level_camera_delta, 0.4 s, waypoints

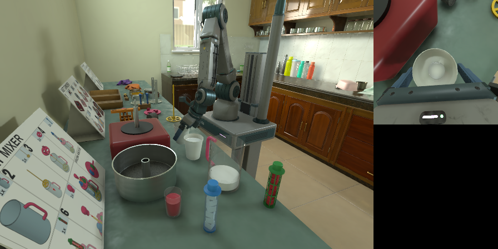R -18 397 861, -45 87 22, 45 1 89, 110. Base. Camera 447, 1 38 93, 100 -1 0

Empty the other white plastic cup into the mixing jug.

R506486497500500500501 B500500500
